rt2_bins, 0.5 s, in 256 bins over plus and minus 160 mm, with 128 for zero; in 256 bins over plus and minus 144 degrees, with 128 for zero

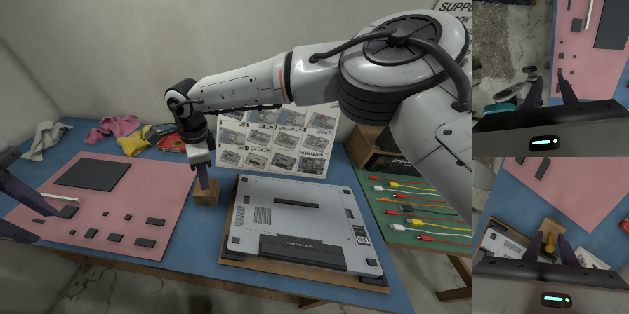R 472 97 920, 0 0 -100, 95 31 0, 40. L 291 372 1019, 0 0 -100, 100 5 0, 40. Base. Head 0 45. Camera 152 0 1336, 71 0 -71, 0 -100 0

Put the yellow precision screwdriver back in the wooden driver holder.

0 121 110 192 128 128 128 96 128 128 128 128 128 128 176 128 128 128 128 128
